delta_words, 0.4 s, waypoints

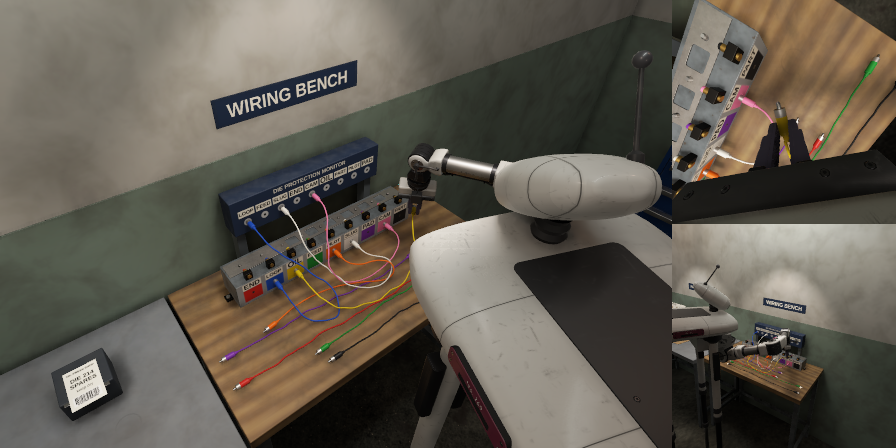R 248 852 1060, 3 99 17, 98 0 -19, 13. Base. Camera 1872, 0 65 76, 100 1 0

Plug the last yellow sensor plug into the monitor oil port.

R left 119 up 39 near 18 ccw 31 close 13 B500500500
